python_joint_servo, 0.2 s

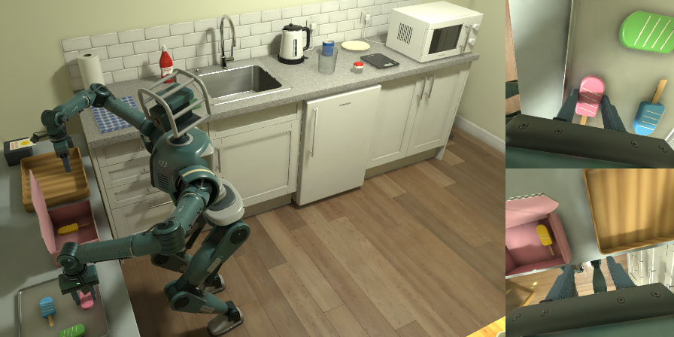R joints 129 34 -106 90 -58 97 -126, 451 -159 1026, 0 0 -100, -2 -100 0, 59. L joints 117 56 -124 87 -74 79 -68, 501 367 841, 1 -2 -100, 100 -4 1, 39. Torso joints 244. Base. Camera 390 1397 2000, -35 -73 -59, -90 44 0
right.servo_j([2.259, 0.590, -1.853, 1.565, -1.011, 1.700, -2.197])
right.gripper.move(0.059)
left.servo_j([2.039, 0.982, -2.157, 1.511, -1.289, 1.387, -1.181])
left.gripper.move(0.039)
torso.move(0.244)
base.move(0.000, 0.000, 0.000)

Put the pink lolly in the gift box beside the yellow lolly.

left.gripper.move(0.036)
